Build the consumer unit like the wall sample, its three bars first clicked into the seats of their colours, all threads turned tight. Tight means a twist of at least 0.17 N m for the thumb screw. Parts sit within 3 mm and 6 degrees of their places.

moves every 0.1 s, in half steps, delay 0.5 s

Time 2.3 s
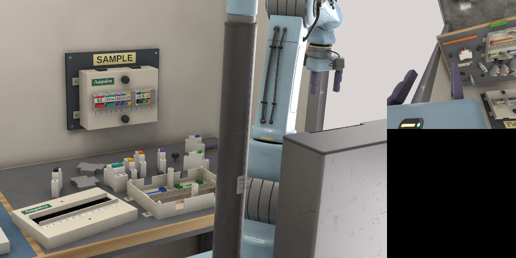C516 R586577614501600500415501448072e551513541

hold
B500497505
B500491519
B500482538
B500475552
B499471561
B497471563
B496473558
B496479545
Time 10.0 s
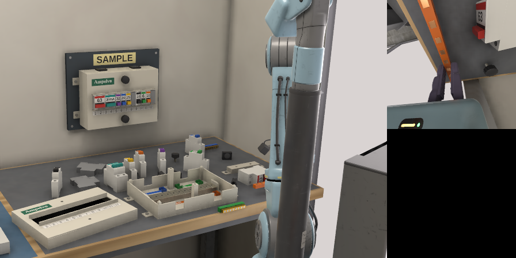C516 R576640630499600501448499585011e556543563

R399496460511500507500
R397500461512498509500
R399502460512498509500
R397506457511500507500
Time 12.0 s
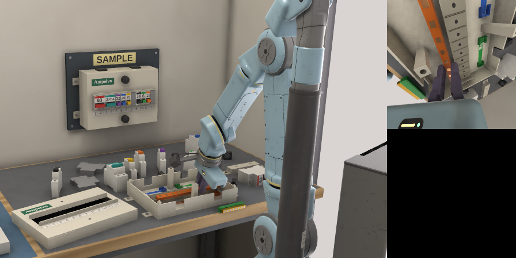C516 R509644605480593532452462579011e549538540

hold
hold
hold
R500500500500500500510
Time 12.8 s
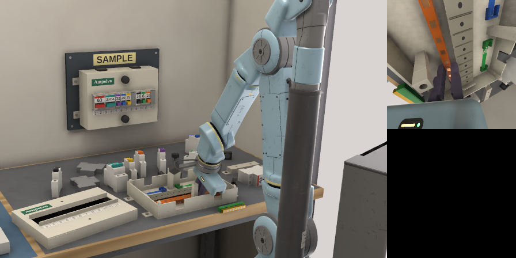C516 R508648605480592533450462578011e546539544

hold
hold
R501472497
R503446493
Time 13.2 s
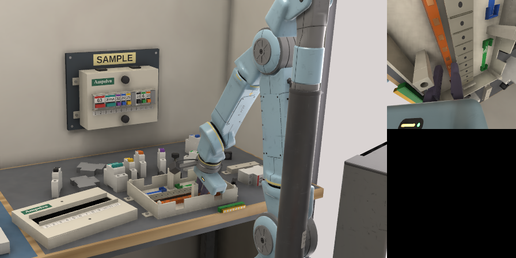C516 R508648605480592533450462578017e547539543

R505434492
R500438496499500498532
R481440507490500495500
R460448519481500488500
R441482533475500485500
R432520539474500483500
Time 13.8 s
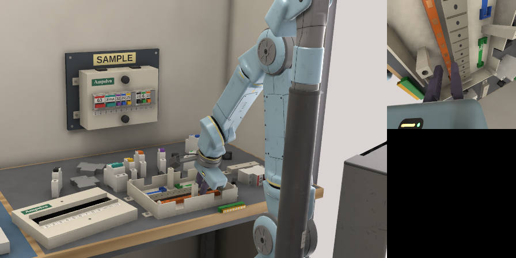C516 R509640604480592533450462578017e551538535

R446556530474500483500e438526607
R470574516476502484500
R491566505482502490500
R496550500489500493500
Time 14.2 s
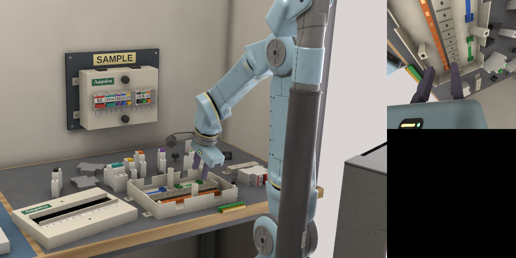C516 R504629607486596524449472581047e548538539

R501526497493500497500
hold
hold
hold
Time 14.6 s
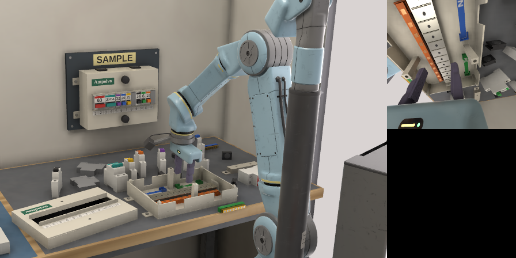C516 R494641612498600505447494585049e537544558

R499510503
R501520502
R501526502499498498500
R500524500
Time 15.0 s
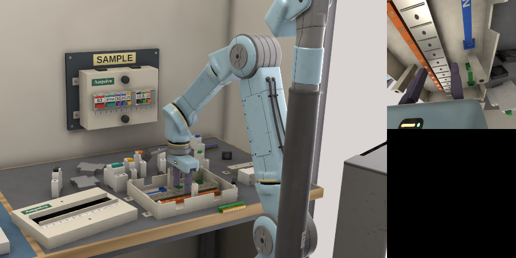C516 R494645612500600501447499585049e535545561

R500526500
R500532500503500501500
R498532501
R498530501
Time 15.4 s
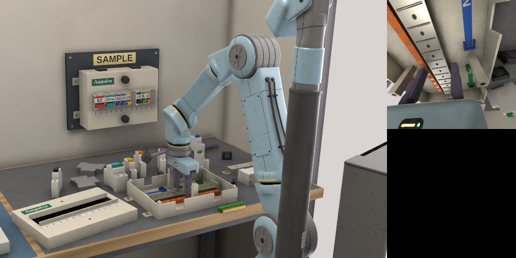C516 R494648612500600501447499585049e534546563

R498518501
R498508501
R498498501
R500494500508500505516
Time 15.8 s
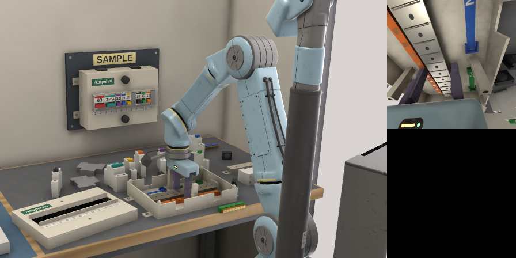C516 R494649612502600498447502585049e533547565

R500492500
hold
R498502501
R498510501
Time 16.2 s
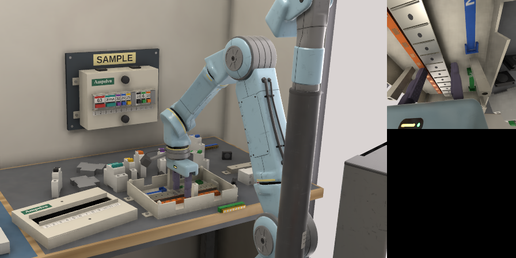C516 R494649612502600498447502585049e533547564

R500512500
R500510500500500500487
R500508500
hold
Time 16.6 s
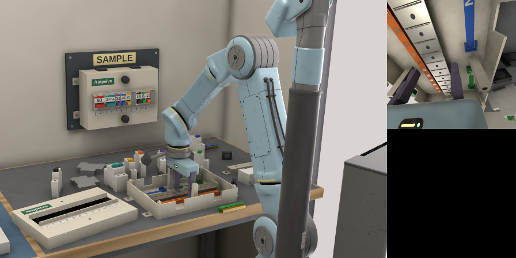C516 R494648612500600501447499585065e534546563

hold
R496500509
R495496510
R495494510
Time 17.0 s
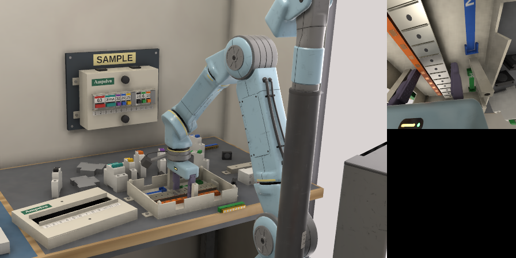C516 R494650612500600501447499585061e533546564

R495492510504500502506
hold
hold
hold
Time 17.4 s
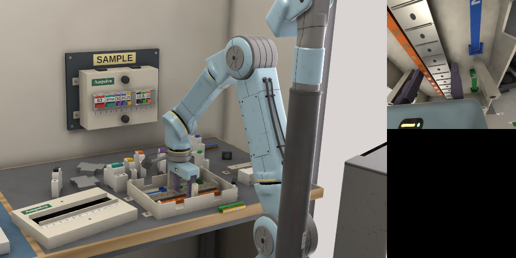C516 R495651611501600500447501585056e533546563

hold
R495496510500500500510
R495500510500500500509
hold
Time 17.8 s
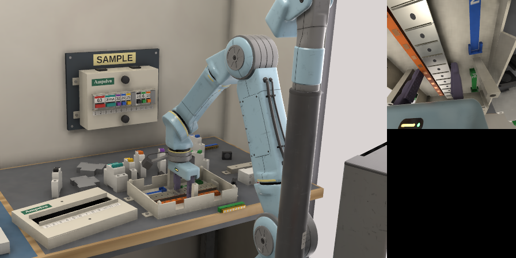C516 R495650611500600501447499585056e534546563

hold
hold
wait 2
R499478498
R499454498500500500468
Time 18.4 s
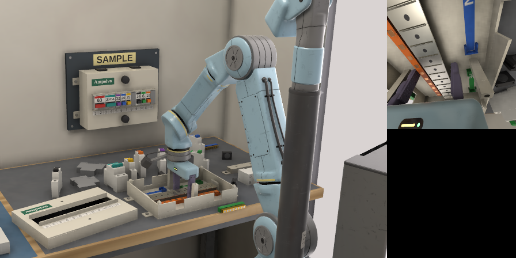C516 R494650612500600501447499585065e533546564

R499438498
R500432500
R502416499
R507406496
R529414482
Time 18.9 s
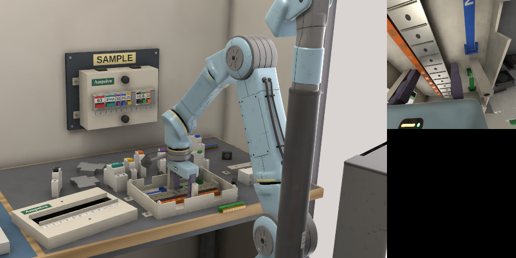C516 R494647612500600501447499585065e535545561

R554432470
R576458459
R585484456500500500500
R587510455
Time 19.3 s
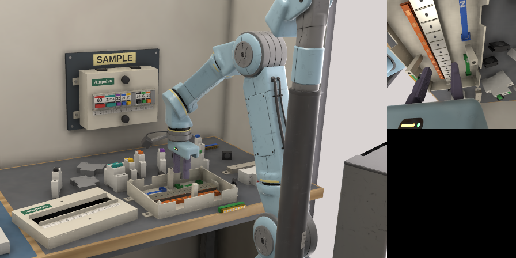C516 R494633612500600501447499585033e538543555

R584530457
R572554464
R557574470
R540582478
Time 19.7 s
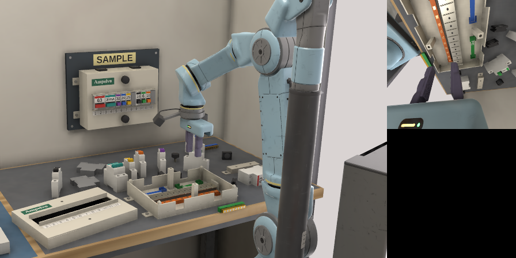C516 R507618605500600501447499585033e550538538

R528580485
R516566492
R508548498
R503526498
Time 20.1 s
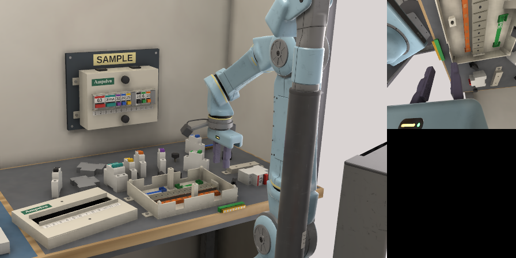C516 R524626596500600501447499585033e555538530

hold
hold
hold
R498512501
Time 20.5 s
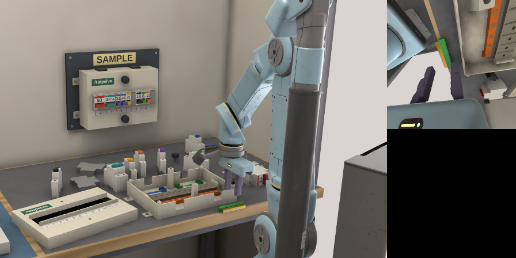C516 R529642593500600501447499585033e552538536

R498526501
R500528500
R502522499
R500516500
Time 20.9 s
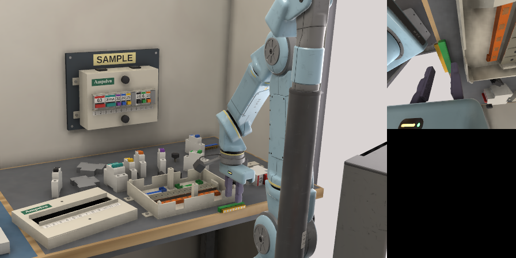C516 R529644593500600501447499585033e552538537

R500514500501502502482
hold
R502502496500500500500
hold
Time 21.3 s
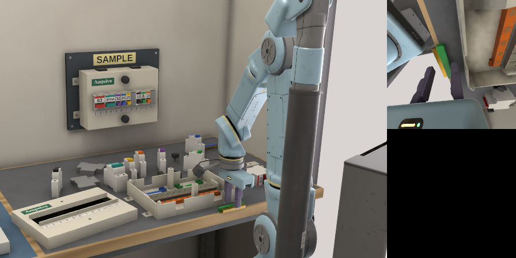C516 R529649593500600501447499585033e550538540

hold
hold
hold
R500500500500500500490
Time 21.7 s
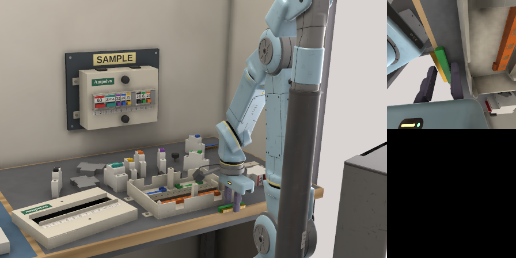C516 R529651593500600501448499585022e550539542

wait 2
R500490500
R500480500
R500460500
R498444501
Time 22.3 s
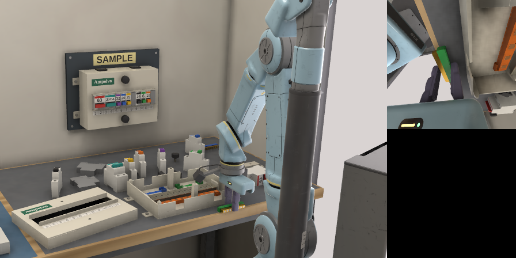C516 R530652592500600501448499585021e550539542

R497444502500510500500
R492456510500522500500
R482474520500536500500
R474488527498548501500
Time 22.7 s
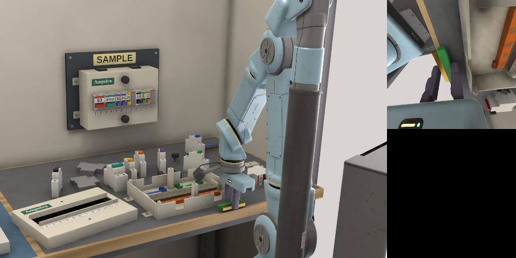C516 R530648592500600501447499585021e551538538

R467496531498558501500
R464498533500564500500
R463500536500566500500
R463500536500566500500
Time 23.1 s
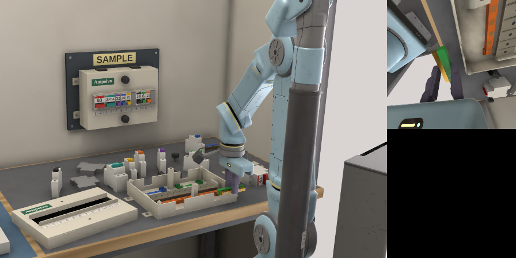C516 R528637594500600502458498591021e553538533

R463500536500566500500
R465502535500564500500
R465504535501564502500
R465508535501566502500
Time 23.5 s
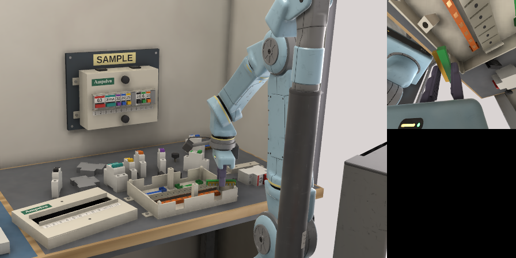C516 R521637601500600501500499600021e549538541

R470514532500562500500e481510537
R476518526500554500500e484510535
R486522515500538500500
R491524505500524500500
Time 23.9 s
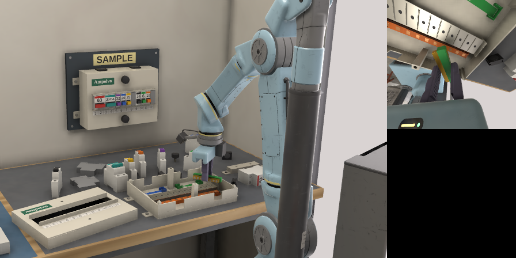C516 R513637609500600501548499588021e544540549

R498516501500512500500
R500506500
hold
hold
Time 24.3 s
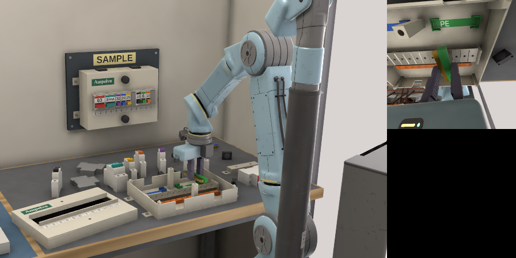C516 R508640615500600501578499562021e541542556

R503508501503500501500
R503516501
R503516501
R501512502
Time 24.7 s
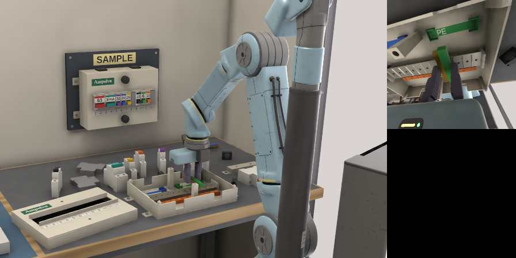C516 R507643615500600501585500553021e539543558

hold
R500502500
hold
hold
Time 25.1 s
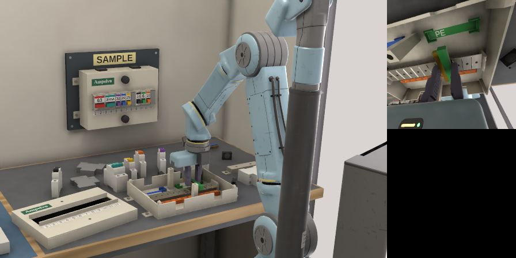C516 R507645616500600502585499553021e539543559

R500500500500502500510
R503500501500502500507
hold
hold
hold
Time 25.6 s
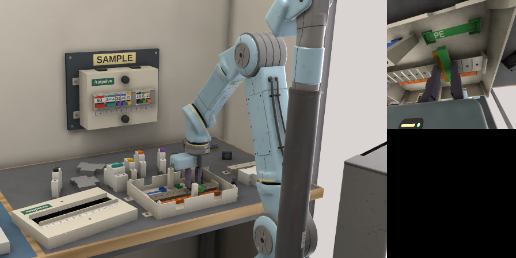C516 R507646616500600502585499553021e538544560

hold
hold
R500484500
R500470500500496500500
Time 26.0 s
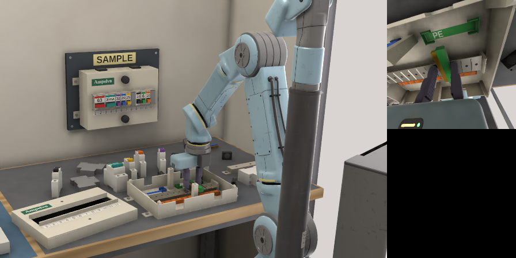C516 R508646616500600502585499552028e538544559

R500474500502484496500
R498486501505468490500
R498492501507454484500
R496492500505444481500
R494494501504440479500
R493496500503438477500
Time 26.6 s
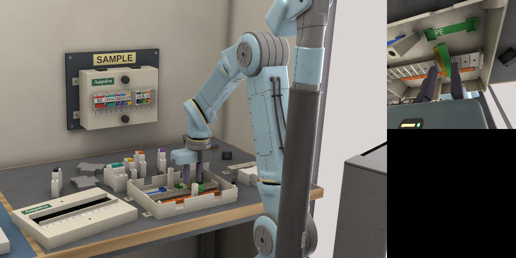C516 R508642616500600502584499554028e539543558

R492496498501438474500
R493496500500438472500
R493498500497438472500
R493498500494438471500
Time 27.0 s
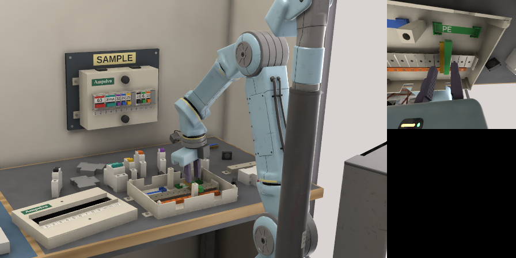C516 R507640616511599508558487581028e538543556

R490498499491440470500
R492496498490442468500
R490498499489442467500
R491498501487444466500
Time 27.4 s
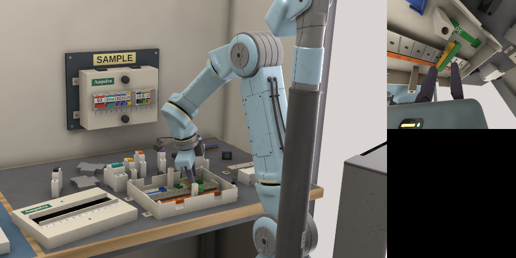C516 R505640616526595517505481598028e535543556

R493498500486446464500e482510513
R492498498483446464500
R490498499480448463500
R490498499479450461500
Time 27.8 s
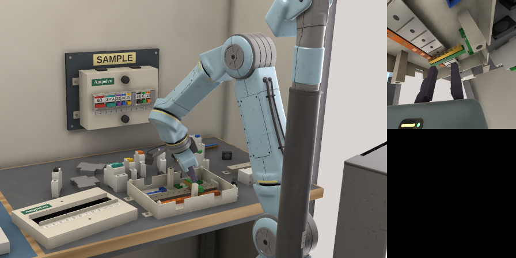C516 R503639616539589525458492591028e530545557

R490498499478452460500
R492498498477452458500
R492500498474454457500
R490500499471456456500
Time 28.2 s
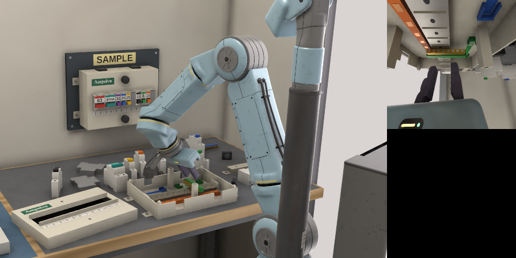C516 R501638615550580532427519566028e526547559

R491500501470458455500
R492500498469460456500
R492502498469462456500
R493502500471466459500
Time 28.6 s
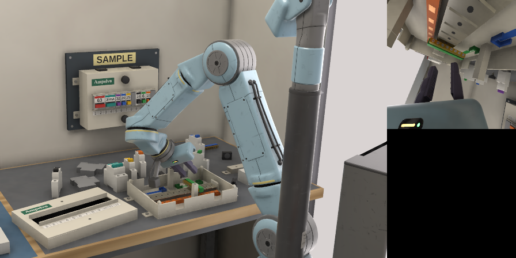C516 R499638615561569539421552531028e520550561

R496508500475474466500
R500514500483482475500
R500530500490490487500
R500538500497498495500
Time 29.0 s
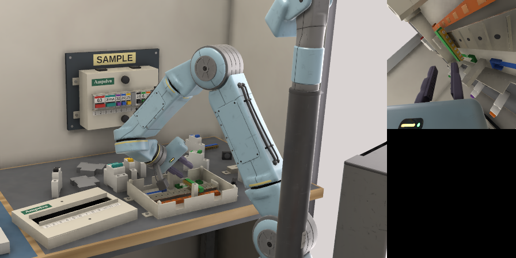C516 R497638615570557544439579494028e513553562

R500528500
R500510500
hold
hold
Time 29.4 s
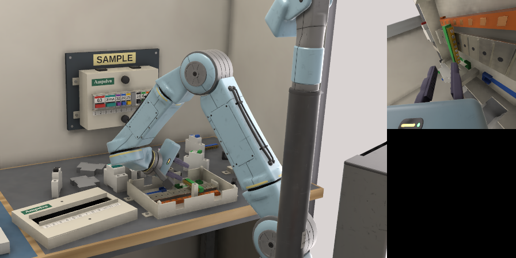C516 R497640615573550547457587475028e509556563

R511506507499498503500
R522514513
R522516513
R515512510
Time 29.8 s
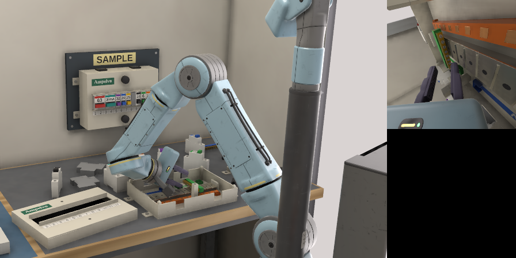C516 R497645615574549546458587475028e506558565

R511500507
R508490505500500500488
R504486502e513492502
R504486502
